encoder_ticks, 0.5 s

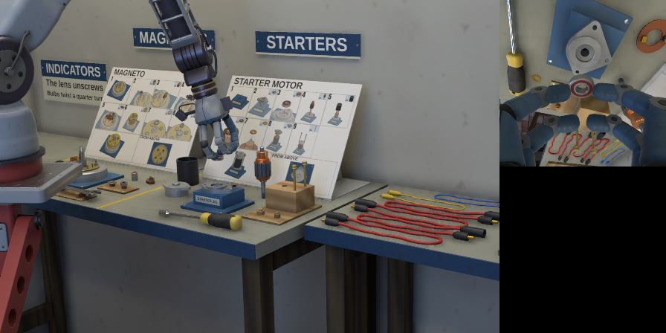R joints 33 43 109 -36 26 8, 620 -358 127, -4 -28 -96, 99 -15 0, 22, tips 18 -19 131, 18 18 131, -18 11 128, -18 -12 128. Torso joints 555. Base. Camera -1269 -724 573, 96 16 -24, 15 -99 -4
2425,2532,3293,1638,2340,2141,22,18,-19,131,18,18,131,-18,11,128,-18,-12,128,555,0,0,2048

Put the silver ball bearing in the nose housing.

2414,2586,3280,1585,2311,2210,7,18,-15,128,18,11,128,-18,11,127,-18,-11,128,555,0,0,2048
